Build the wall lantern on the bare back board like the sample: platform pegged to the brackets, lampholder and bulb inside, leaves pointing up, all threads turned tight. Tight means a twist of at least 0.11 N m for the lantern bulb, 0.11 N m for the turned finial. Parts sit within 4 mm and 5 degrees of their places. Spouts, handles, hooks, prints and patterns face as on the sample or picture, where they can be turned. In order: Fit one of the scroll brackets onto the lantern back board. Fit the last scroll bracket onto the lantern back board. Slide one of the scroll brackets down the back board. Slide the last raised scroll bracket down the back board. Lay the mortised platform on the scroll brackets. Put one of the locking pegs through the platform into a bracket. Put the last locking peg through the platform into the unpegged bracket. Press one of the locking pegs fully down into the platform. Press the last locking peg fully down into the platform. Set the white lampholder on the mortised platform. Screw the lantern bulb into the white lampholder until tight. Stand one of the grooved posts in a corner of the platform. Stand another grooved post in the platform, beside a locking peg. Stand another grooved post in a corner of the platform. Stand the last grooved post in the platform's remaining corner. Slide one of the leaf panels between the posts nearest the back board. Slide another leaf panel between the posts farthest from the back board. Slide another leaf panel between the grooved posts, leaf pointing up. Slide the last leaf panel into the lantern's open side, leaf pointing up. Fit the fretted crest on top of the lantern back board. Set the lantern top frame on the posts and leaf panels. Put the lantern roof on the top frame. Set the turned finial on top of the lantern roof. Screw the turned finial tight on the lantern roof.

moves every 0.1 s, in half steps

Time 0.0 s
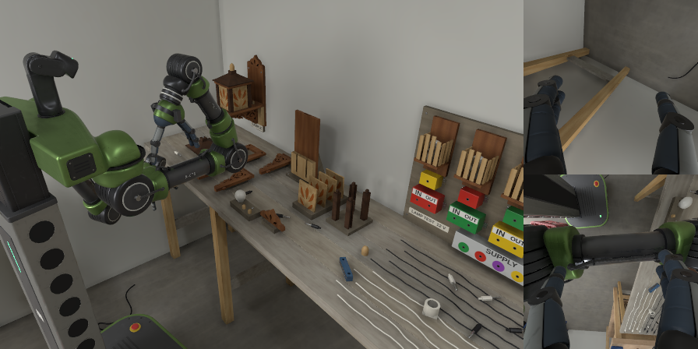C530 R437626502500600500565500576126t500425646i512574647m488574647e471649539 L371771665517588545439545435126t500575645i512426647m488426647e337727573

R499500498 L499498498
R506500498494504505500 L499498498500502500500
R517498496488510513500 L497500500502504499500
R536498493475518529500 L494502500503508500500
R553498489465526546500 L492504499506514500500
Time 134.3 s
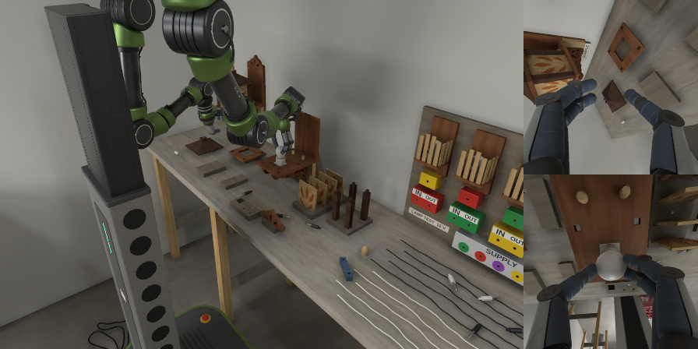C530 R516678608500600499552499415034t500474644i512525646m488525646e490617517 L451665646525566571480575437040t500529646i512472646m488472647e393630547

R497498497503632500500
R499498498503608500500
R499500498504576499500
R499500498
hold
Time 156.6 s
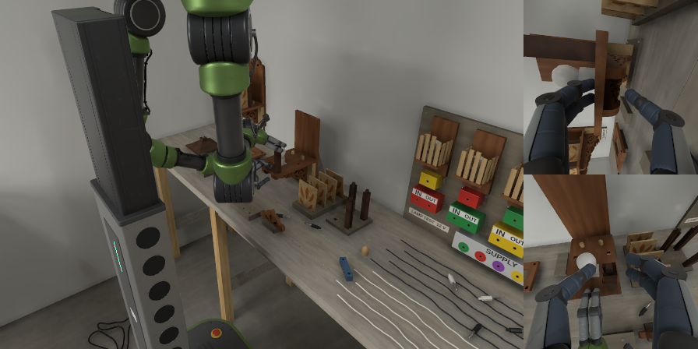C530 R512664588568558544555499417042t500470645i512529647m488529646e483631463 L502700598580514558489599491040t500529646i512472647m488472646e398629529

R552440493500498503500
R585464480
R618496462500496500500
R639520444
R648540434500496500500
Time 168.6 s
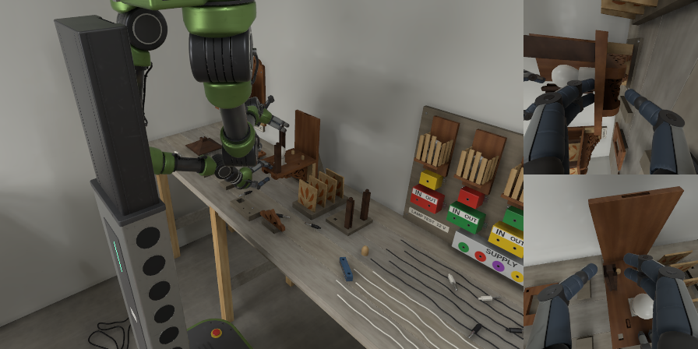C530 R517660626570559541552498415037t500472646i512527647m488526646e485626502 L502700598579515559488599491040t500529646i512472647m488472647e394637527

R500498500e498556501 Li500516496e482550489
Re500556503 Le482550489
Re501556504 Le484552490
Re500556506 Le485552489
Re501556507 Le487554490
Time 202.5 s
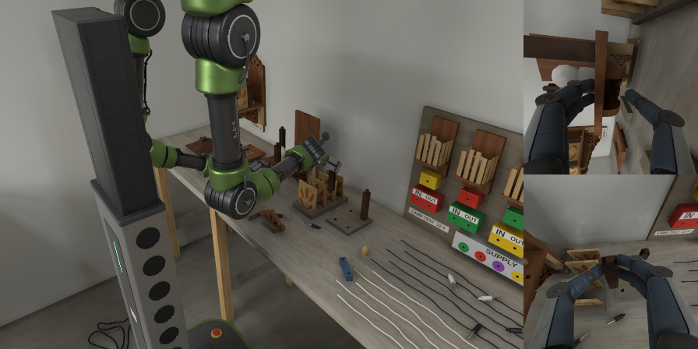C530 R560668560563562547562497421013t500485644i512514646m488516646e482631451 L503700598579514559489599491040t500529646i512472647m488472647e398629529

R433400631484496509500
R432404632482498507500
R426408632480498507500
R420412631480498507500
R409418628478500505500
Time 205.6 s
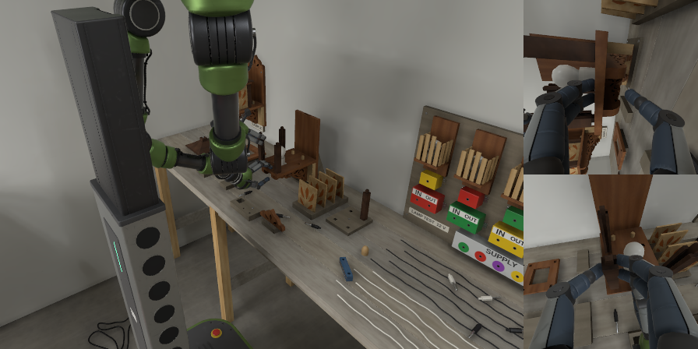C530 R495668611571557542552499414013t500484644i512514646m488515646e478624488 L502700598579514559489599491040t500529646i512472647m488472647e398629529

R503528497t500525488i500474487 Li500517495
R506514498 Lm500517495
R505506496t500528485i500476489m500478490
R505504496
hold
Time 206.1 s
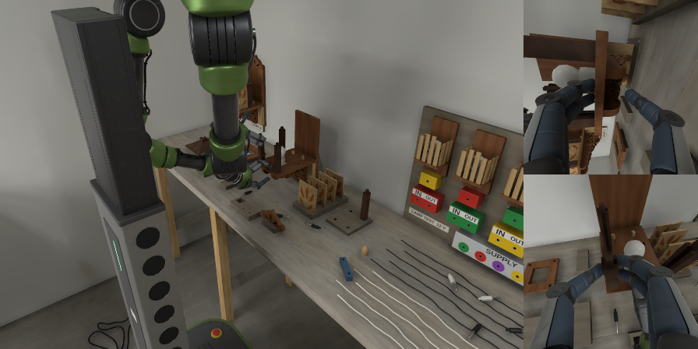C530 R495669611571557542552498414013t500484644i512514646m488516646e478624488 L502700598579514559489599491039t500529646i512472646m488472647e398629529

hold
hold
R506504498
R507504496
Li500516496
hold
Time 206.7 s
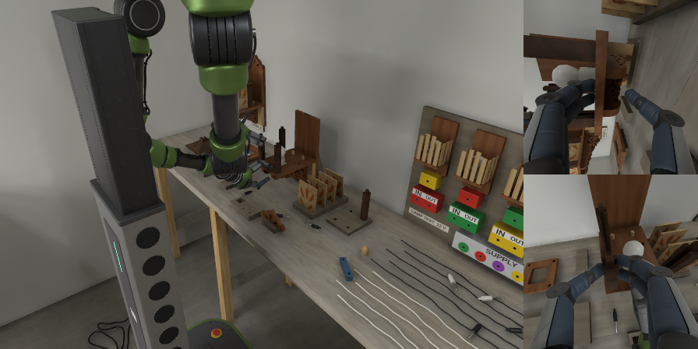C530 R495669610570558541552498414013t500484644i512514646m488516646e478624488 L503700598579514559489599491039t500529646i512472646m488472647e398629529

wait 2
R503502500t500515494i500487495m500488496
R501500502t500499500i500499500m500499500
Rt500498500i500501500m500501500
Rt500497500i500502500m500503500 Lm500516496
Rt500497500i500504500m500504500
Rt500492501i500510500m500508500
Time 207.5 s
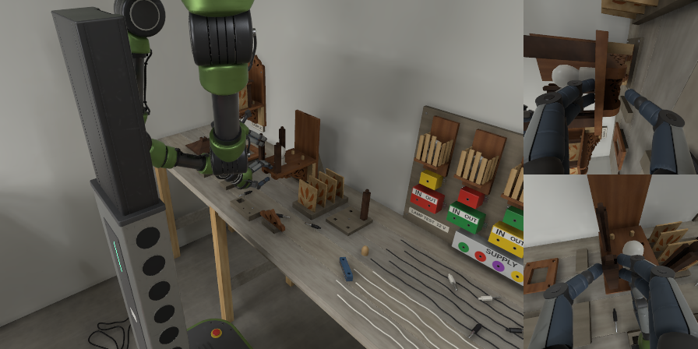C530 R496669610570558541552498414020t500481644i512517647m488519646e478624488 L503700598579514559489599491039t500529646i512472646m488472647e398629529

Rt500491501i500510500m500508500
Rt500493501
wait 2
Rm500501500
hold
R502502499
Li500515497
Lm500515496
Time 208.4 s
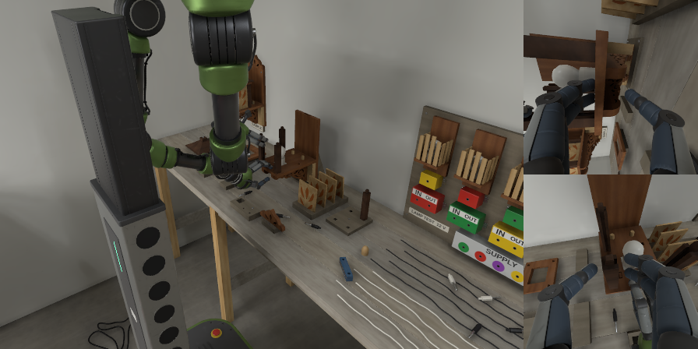C530 R496669610570558541552498414037t500472645i512527647m488527646e478624488 L502700598579514559489599491040t500529646i512472647m488472647e398629529

R502500499
hold
Li500516496
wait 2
R502476499t500497500i500502500m500503500
R504452499
R510434499i500502500
R526434499m500501500
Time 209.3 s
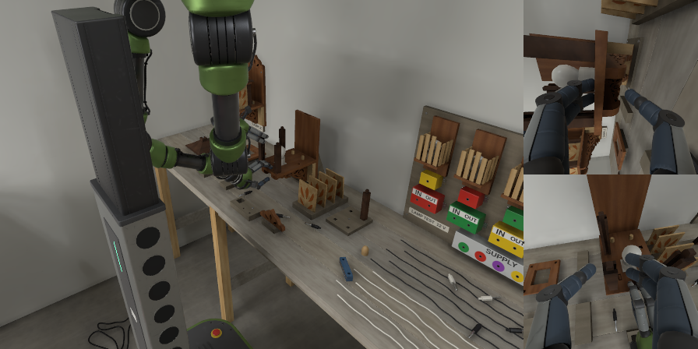C530 R496663610570558541552498414042t500470646i512529647m488529646e478625487 L502700598579514559489599491040t500529646i512472647m488472647e398629529

R558442497
R594448496
R630452494
R652452493 Li500516495m500516495
R664452491
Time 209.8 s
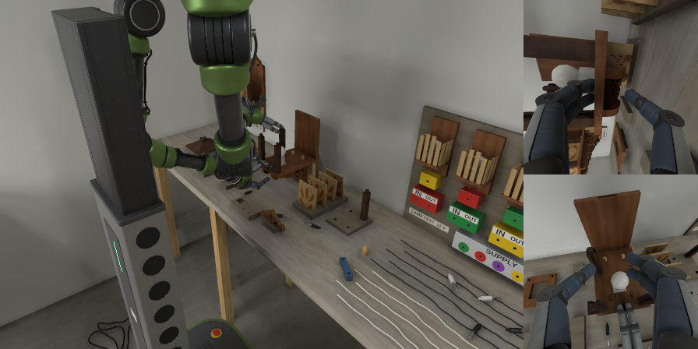C530 R513653610570558541552498414043t500470646i512529647m488529646e483625486 L502700598579514559489599491040t500529646i512472647m488472647e398629529

R667452486499500496500
R666452482492498481500
R659456477486496462500
R646464470475492443500 Lm500517496
R629474466467490428500
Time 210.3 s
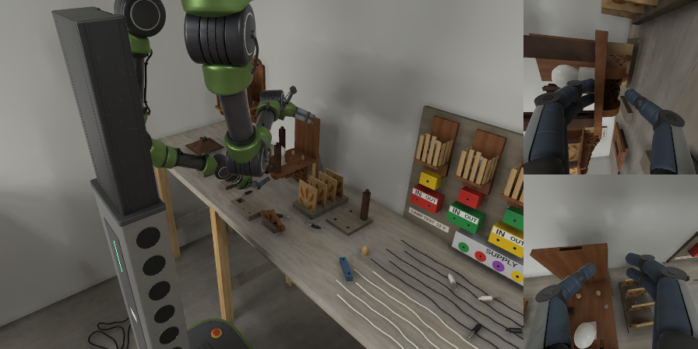C530 R541645607575552540552489415043t500470646i512529647m488529646e491625486 L503700598579514559489599491040t500529646i512472646m488472646e398629529

R609484462459488422500 Li500516496
R594494459455488420500
R581502457452486423500
R572510455449486422500
R565516453445484426500 Li500517497
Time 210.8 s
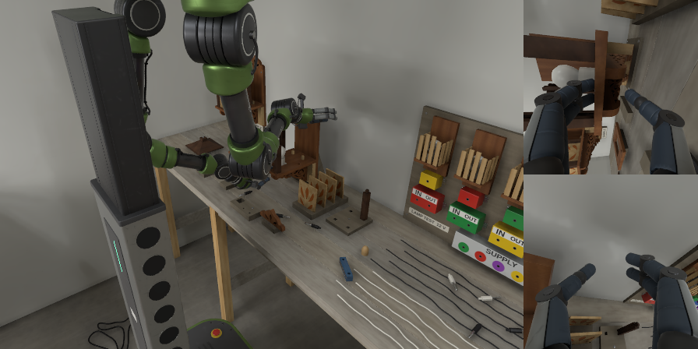C530 R563642599591517538539439431043t500470646i512529647m488529646e493625483 L503700598579514559489599491040t500529646i512472646m488472646e398629529

R558524451442484429500 Lm500517497
R552530447439484431500
R547534447436484434500
R544540444434484438500 Li500517496
R541544444429484442500
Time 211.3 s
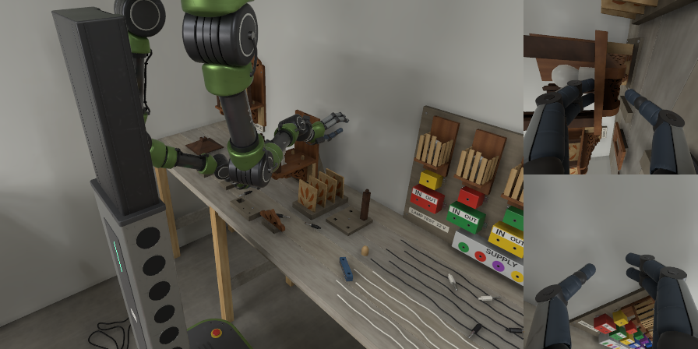C530 R573646589588491547509406466043t500470646i512529647m488529646e493627477 L502700598579514559489599491040t500529646i512472647m488471647e398629529

R540548442428484446500
R537552442425484449500 Lm500518496
R536554440423482453500
R533558437420484455500
R533560437418484460500 Li500517495m500518495
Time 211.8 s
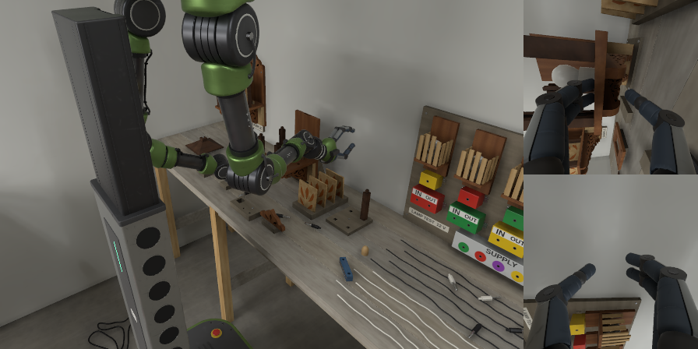C530 R580656578578490562476404514043t500470646i512529647m488529646e493629471 L502700598579514559489599491040t500529646i512472647m488472647e398629529

R530560437415484462500
R530564437415484468500
R529564438413484472500
R529566438411486476500
R527566440411486479500
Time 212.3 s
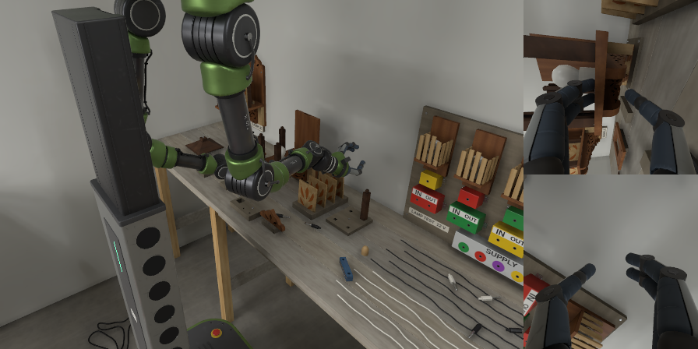C530 R586668566570512570453433557043t500470646i512529647m488529646e493630467 L503700598579514559489599491040t500529646i512472646m488472647e398629529

R527568440409486483500 Lm500517495
R526568441409486486500
R524564445413488490500
R522560449420490495500
R519550457431492499500
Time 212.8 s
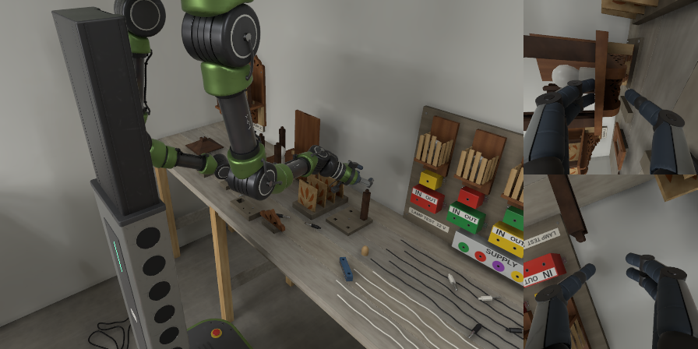C530 R590682555566544560442479579043t500470646i512529647m488529646e495629468 L503700598579514559489599491039t500529646i512472646m488472646e398629529

R515540466442494500500
R509528477462496501500
R505516488479498500500
hold
Li500516496
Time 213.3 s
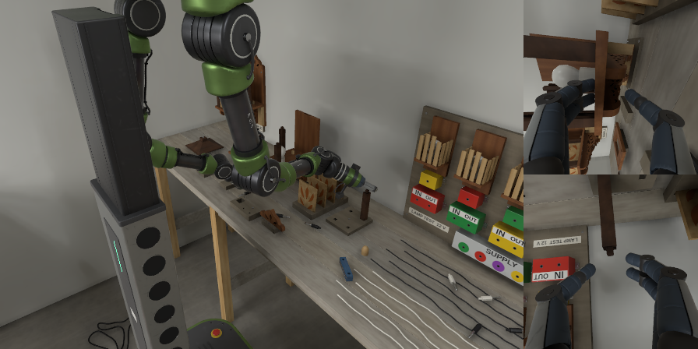C530 R592687550565559549440500580043t500470646i512529647m488529646e497629471 L503700598579514559489599491039t500529646i512472646m488472646e398629529

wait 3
Lm500516496
hold
R500500503
hold
hold
R498530501t500505500i500494500m500495500
R498558501498500501500
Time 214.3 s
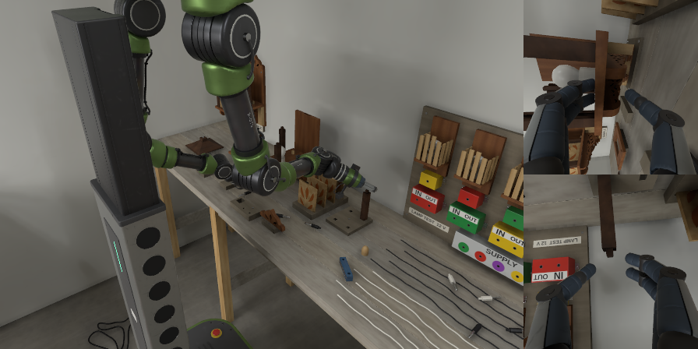C530 R592689550565559549440500580039t500471646i512527647m488528646e497628471 L503700598579514559489599491039t500529646i512472646m488472646e398629529

R498572501t500505500
R500564503t500505500i500494500m500495500
R500542503t500505500i500494500m500495500
Rt500505500i500494500 Li500515496
Rt500505500i500494500m500495500
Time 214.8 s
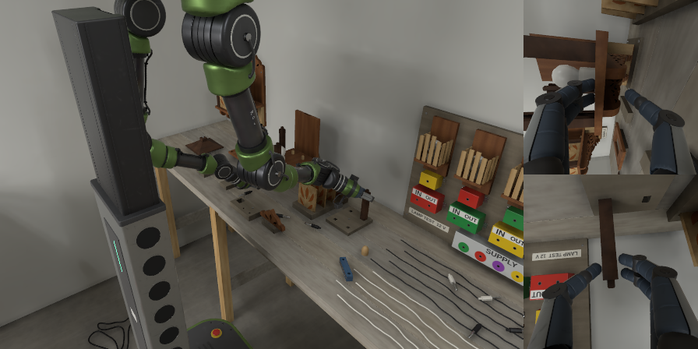C530 R592699550564559548440500580024t500479645i512519647m488521646e500627475 L503700598579514559489599491040t500529646i512472646m488472646e398629529

R500504500t500505500i500494500m500495500
Rt500505500i500494500 Lm500516496
Rt500501500i500499500m500495500
Rm500495500
Rm500495500
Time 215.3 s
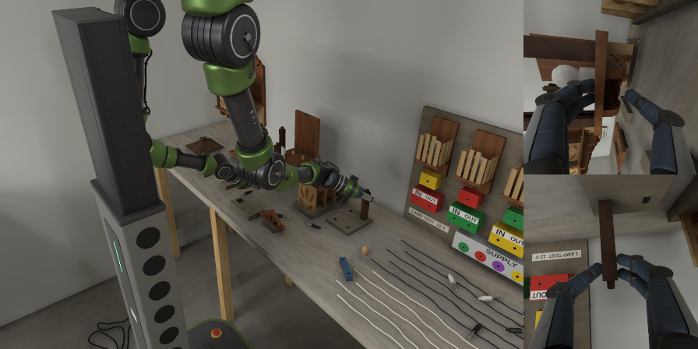C530 R592699550564559548440500580018t500481646i512516647m488516647e500627475 L503700598579514559489599491040t500529646i512472646m488472646e398629529

Rt500513495i500489496m500493497
Rt500524489i500480492m500486493
Rt500532482i500474488m500478489
Rt500530483
R501496502t500529484i500474487
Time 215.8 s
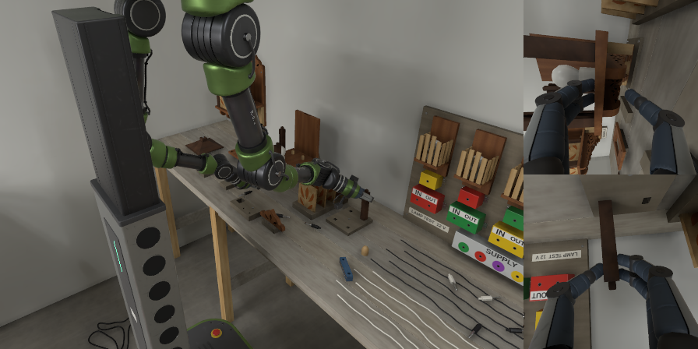C530 R592699550564559548440500580013t500485644i512515647m488515646e500627475 L503700598579514559489599491040t500529646i512472646m488472646e398629529

R500480500t500528485
R498458501500498500500
R494436505500486500500
R484416511500472500500 Li500516497m500516496
R464400526500456500500
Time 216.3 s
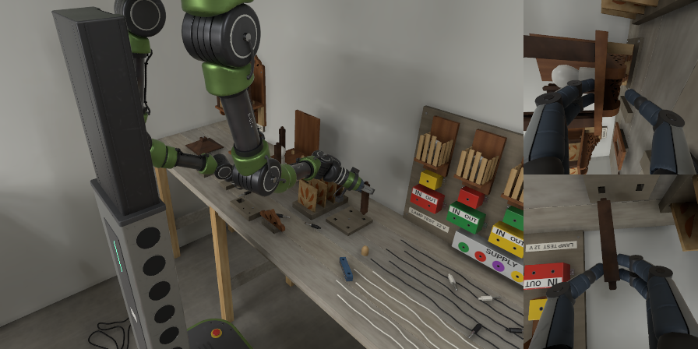C530 R591690551560560553434500575013t500485644i512515647m488515646e497628471 L503700598579514559489599491040t500529646i512472647m488472646e398629529

R443388541502444499500
R426386558502436499500
R414392571502432499500 Li500516496
R408404584502428499500
R403418593502426499500
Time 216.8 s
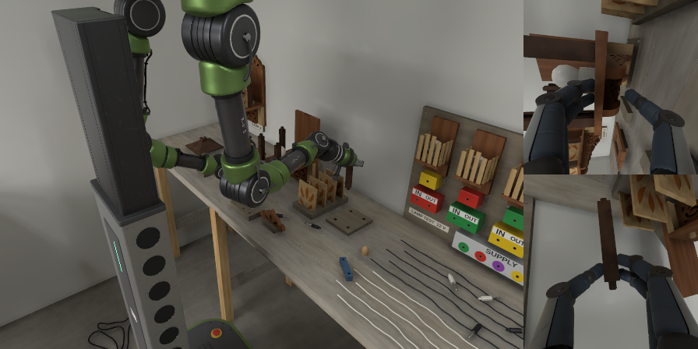C530 R575669564533559573409499541013t500485644i512515647m488515646e490631461 L503700598579514559489599491040t500529646i512472647m488472646e398629529

R403434599502426499500
R403446602502426499500
R407460603502426499500
R408472602502428499500
R413480601502430499500
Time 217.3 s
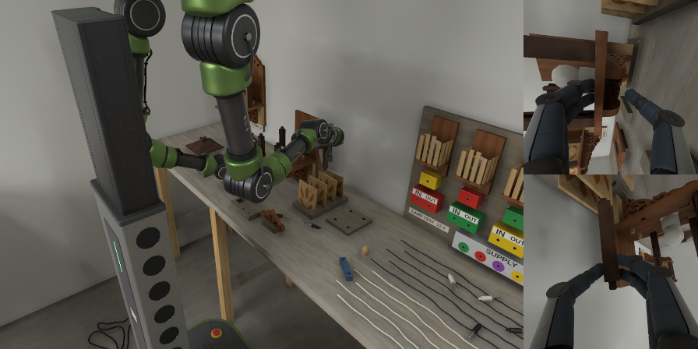C530 R558661581499559581400499499013t500485644i512515647m488515646e492630465 L503700598579514559489599491040t500529646i512472647m488472646e398629529

R416488598500432500500t500527486i500473487m500477489
R419494596500432500500
R421498592500432500500
R428504582501438502500
R439512568501444502500
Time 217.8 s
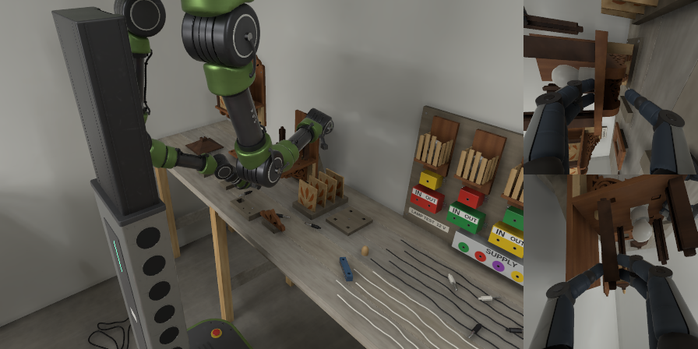C530 R540659600462559572412500453013t500484644i512515647m488515646e499626478 L503700598579514559489599491040t500529646i512472647m488472646e398629529

R458524546500460500500 Li500516495
R472532526500474500500
R486528512
hold
Li500516496
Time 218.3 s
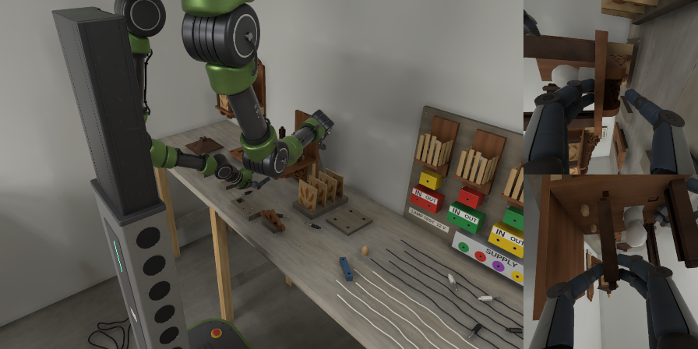C530 R535664605452558565420500440013t500484644i512515647m488515646e503623485 L503700598579514559489599491040t500529646i512472646m488472646e398629529

hold
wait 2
R501504502498496501500
R503508500497492503500
R503512500495492504500
R502516499
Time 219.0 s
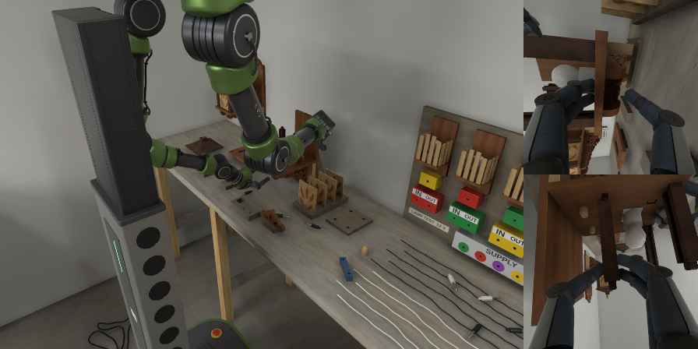C530 R535665605449559563421498438013t500484644i512515647m488515646e504622486 L503700598579514559489599491040t500529646i512472646m488472646e398629529

R500526500497496503500
R500532500 Lm500517496
R500536500
R500538497
R500534497 Li500517497
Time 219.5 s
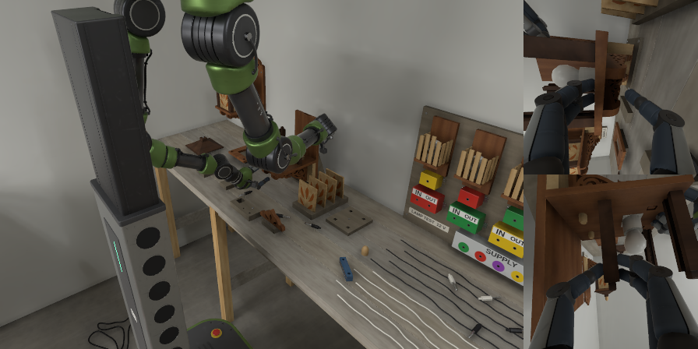C530 R535668605447558562422497437013t500485644i512515647m488515646e506621488 L503700598579514559489599491040t500529646i512472646m488472646e398629529

hold
R501504502
R500492500t500526487i500473486m500476488 Li500517496
R500490500
hold
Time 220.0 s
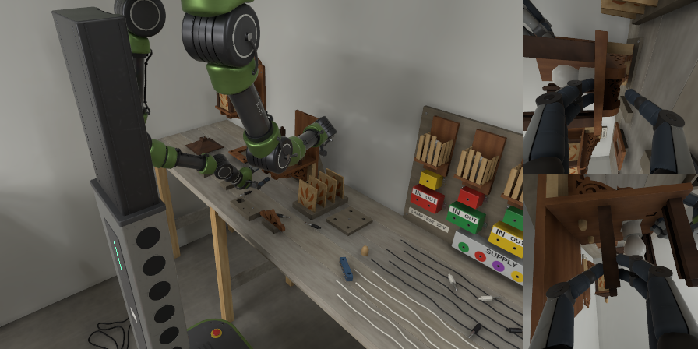C530 R535670604447559561423496437013t500484644i512515647m488515646e506621488 L503700598579514559489599491040t500529646i512472647m488472647e398629529

hold
hold
R500494500
hold
hold
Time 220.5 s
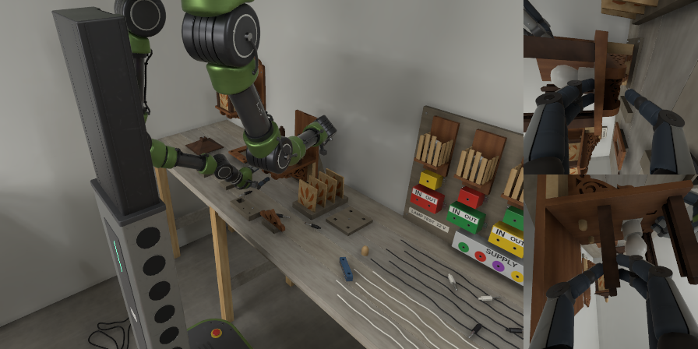C530 R535670605447559561423497437013t500484644i512515647m488515646e506621488 L502700598579514559489599491040t500529646i512472647m488472647e398629529

Li500517495
Rt500520491i500479490m500482491
R500500500t500507498i500492498m500493498
Rt500499500i500501500m500501500
Rt500498500i500502500m500502500
R500496500t500497500i500503500m500503500
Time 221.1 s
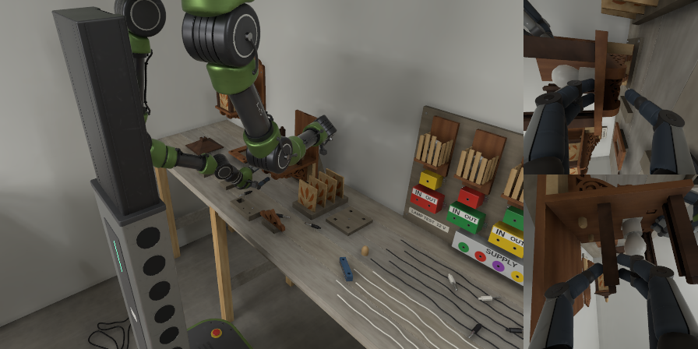C530 R535669605447559562423497437018t500481645i512517647m488517646e506621488 L503700598579514559489599491040t500529646i512472646m488472647e398629529

R500482500t500497500i500504500m500504500
R502466499t500490500i500511499m500510500
R500452500t500492500i500509499
R500450500
R500462500
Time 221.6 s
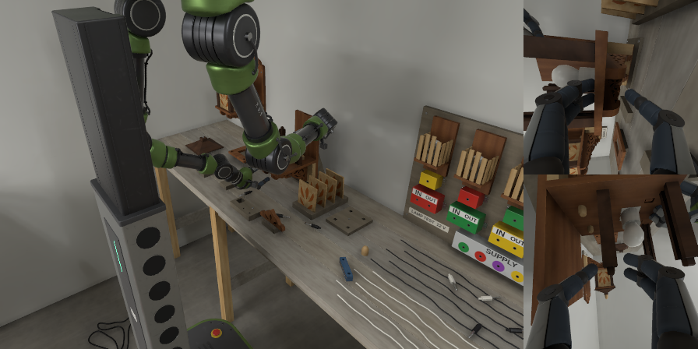C530 R535663605447559561423497437036t500473645i512526646m488526646e505622487 L503700598579514559489599491040t500529646i512472646m488472647e398629529

hold
hold
hold
hold
R497488503496500495500t500503500i500496500m500496500
R494476505488500489500t500504500
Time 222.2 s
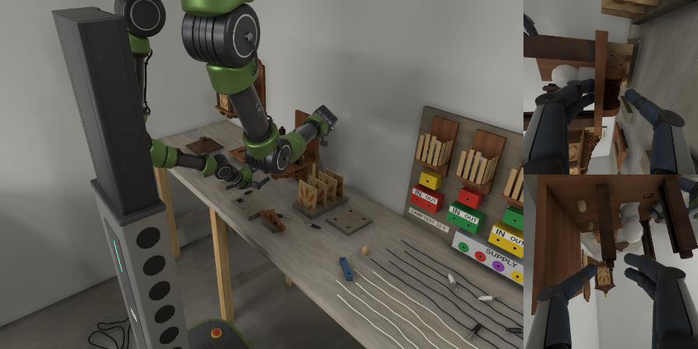C530 R535661605447559561423497437037t500473645i512527646m488527646e505622487 L503700598579514559489599491040t500529646i512472646m488472647e398629529

R491464508475500480500i500496500m500496500
R489462509463500469500t500504500i500496500m500496500 Lm500518496
R491466511451502461500t500504500i500496500m500496500
R492474512443504452500t500501500i500499500m500499500
R495482512437504448500t500507499i500495499m500495499 Lm500518495
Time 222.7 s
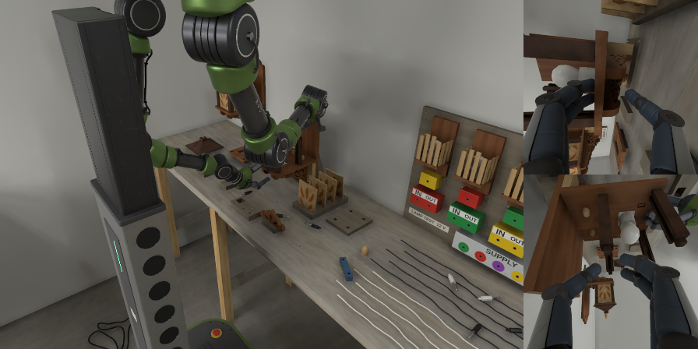C530 R534655606461581545422497438025t500478645i512521646m488521646e504619493 L503700598579514559489599491040t500529646i512472646m488472647e398629529

R498488513435504445500t500502500i500498500m500498500
R501494510436504447500t500507498i500494499m500494499
R501500507440504451500t500498501i500501501m500501501
R501504504452502459500t500498501i500501501m500501501
R503506503463502469500
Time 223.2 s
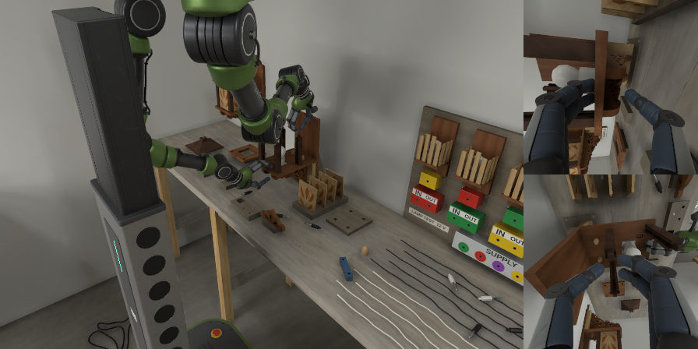C530 R534655607490599511420498440018t500482644i512518646m488518646e500609510 L503700598579514559489599491040t500529646i512472646m488472646e398629529

R503504500477500480500
hold
hold
hold
hold
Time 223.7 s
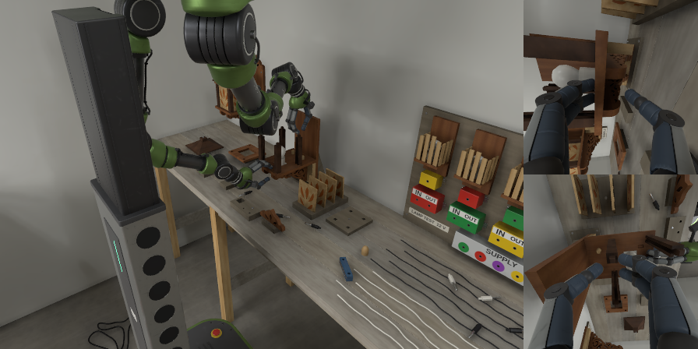C530 R535655607501600498420500440022t500480645i512519647m488519647e499606514 L503700598579514559489599491040t500529646i512472646m488472646e398629529

hold
R502512499 Lm500517495
R502524499
R503532497501500502500
R502532496 Li500517496
R502524496
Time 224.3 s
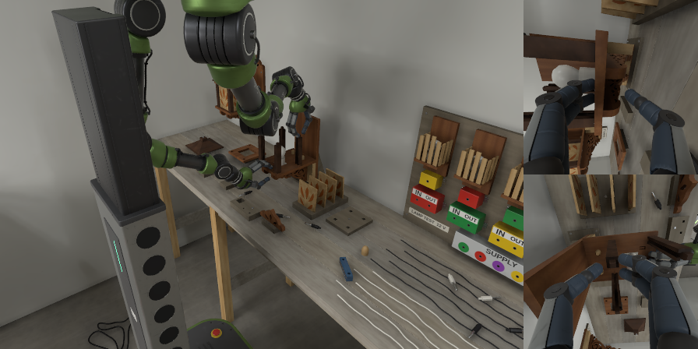C530 R535659607501600498420500440022t500480645i512519647m488519647e499607514 L503700598579514559489599491040t500529646i512472646m488472646e398629529

hold
Lm500517496
hold
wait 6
Rt500505500i500495500m500494500
hold
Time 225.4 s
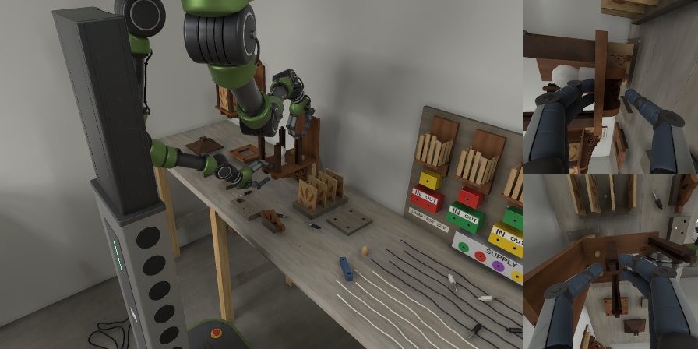C530 R535661606500600499420500440022t500480645i512519647m488519647e499607513 L503700598579514559489599491040t500529646i512472646m488472646e398629529

Ri500494500
Rt500505500i500494500m500494500
Rt500505500i500494500m500494500
R502500499t500505500i500494500m500494500
Rt500499500i500494499m500493499
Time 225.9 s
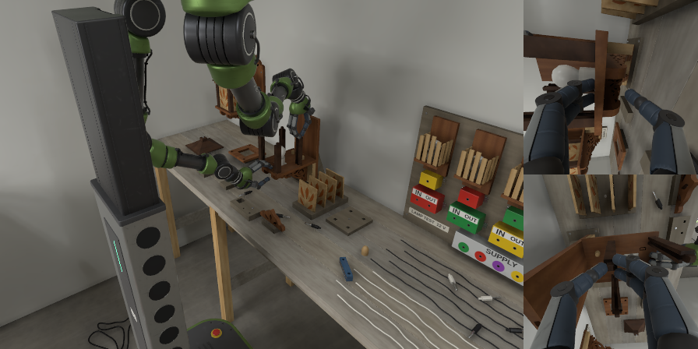C530 R535661606500600499420500440007t500487646i512511647m488511648e499607513 L503700598579514559489599491040t500529646i512472646m488472646e398629529

Rt500501499i500498499m500497499
Rt500505498i500496498m500496498
Rt500510496i500495497m500495497
Rt500512496i500493497m500493497
hold
Rt500510496
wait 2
R500500497
hold
